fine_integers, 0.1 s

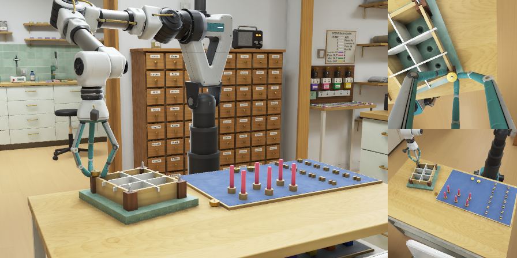R 361 -661 837, 0 0 -100, -77 -64 0, 26, tips 0 -23 200, 10 15 198, -6 17 197. Base. Camera 1464 -1134 1145, -80 58 -16, 59 81 0
36093,-66055,83703,-28434,13343,8,2632,0,-2319,19955,980,1499,19790,-556,1668,19683,0,0,0

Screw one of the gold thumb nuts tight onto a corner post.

36202,-65981,83750,-30975,5166,33,3705,0,-2713,19950,2089,1437,19891,-1918,1717,19885,9,-30,-4
